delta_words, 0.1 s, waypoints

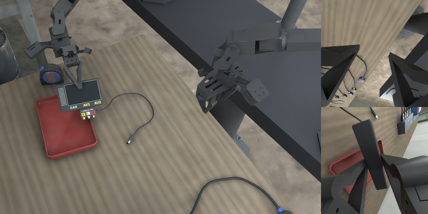R -190 724 608, 29 62 -73, 24 -78 -57, 24. L 185 678 519, -3 99 -10, 74 9 67, 58. Camera 827, 5 80 60, 100 -6 0

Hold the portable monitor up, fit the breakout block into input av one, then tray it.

R left 2 near 3 tipaway 0 close 9 L left 1 up 1 ccw 1 tipright 1 close 1
